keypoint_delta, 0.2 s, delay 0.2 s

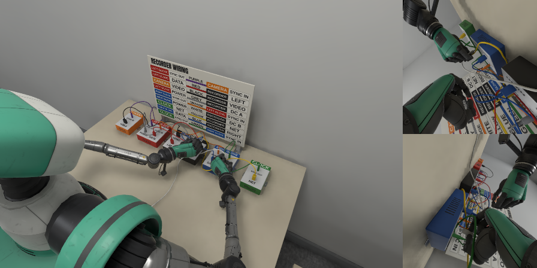R 103 833 675, 48 27 84, -86 -8 51, 0, tips 17 35 106, 19 55 108, 7 45 63, -10 43 56, -22 42 51. L -33 770 738, 36 5 93, -93 0 36, 0, tips 18 -37 106, 19 -57 108, 6 -44 74, -10 -40 66, -22 -39 59. Base. Camera 917, -1 70 71, 100 1 0

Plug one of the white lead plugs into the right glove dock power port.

R498514497495497503503500498t502510495i502490494m500499501r500500500l500500500 L500500500500500500500500500t500500501i500500500m500500500r500500499l500500500 B500500500
